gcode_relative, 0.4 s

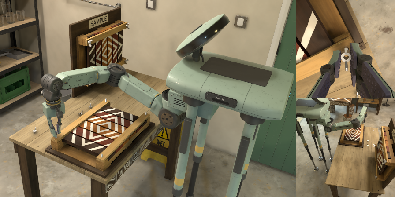R 669 325 114, 0 0 -100, 47 88 0, 14. Base. Camera -216 1241 1006, 37 -79 -49, -88 -46 7

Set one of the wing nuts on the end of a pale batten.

G91 G1 X-0.8 Y1.3 Z-13.9 A0.0 B0.0 C-1.0 S7.4
